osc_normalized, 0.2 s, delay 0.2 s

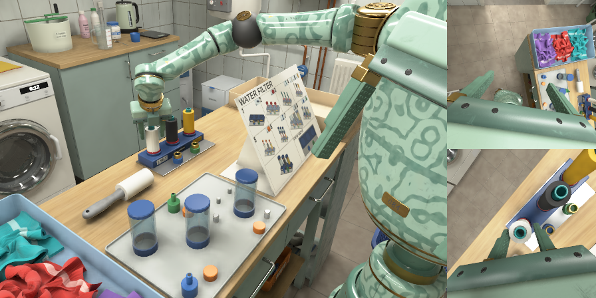R 486 -600 110, -3 -32 -95, -100 8 0, 49. L 466 177 442, 41 -7 -91, 13 -98 13, 110. Base. Camera 670 315 598, -37 -78 -51, -91 41 3

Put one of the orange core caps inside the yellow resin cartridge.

[0.003, -0.001, 0.031, 0.000, 0.000, 0.000, 0.10, 0.000, 0.000, 0.000, 0.000, 0.000, 0.000, -1.00, 0.000, 0.000, 0.000]
